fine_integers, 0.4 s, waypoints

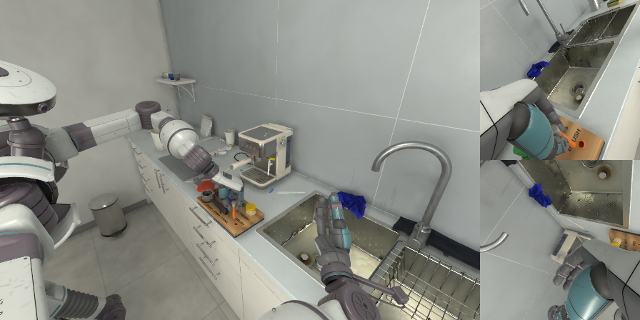R 682 -591 324, 52 48 70, 47 53 -71, 36, tips 21 30 153, 34 86 155, 9 86 155. L 626 -222 122, 1 0 -100, -83 56 -1, 0, tips 22 -45 153, 24 -72 155, 9 -56 78. Base. Camera 217 -811 696, 55 71 -45, 77 -63 -5
68202,-59148,32445,-7286,3460,-7137,3599,2144,2967,15329,3372,8570,15465,895,8643,15478,62570,-22181,12159,-14629,27689,-75,0,2187,-4453,15271,2443,-7159,15476,902,-5617,7843,0,0,0

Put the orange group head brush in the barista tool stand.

68199,-58979,32477,-7301,3460,-7135,3596,2126,2962,15328,3375,8568,15468,897,8628,15472,62241,-23232,11065,-14489,27792,-210,0,2259,-5345,15025,2610,-6196,15183,902,-5627,7847,-5,12,3
